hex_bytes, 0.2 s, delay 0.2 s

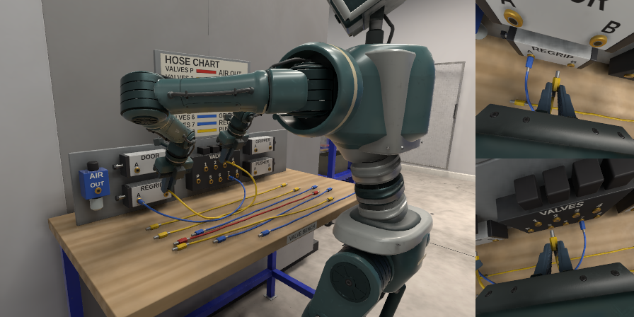R -49 232 1079, -34 87 37, 73 0 68, 13. L -229 295 912, -33 87 36, 74 0 68, 13. Base. Camera 397, 0 21 98, 100 -1 0

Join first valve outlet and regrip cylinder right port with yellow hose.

7E47378F7800800800FFF7EB8C68FD800800800FFF800800800
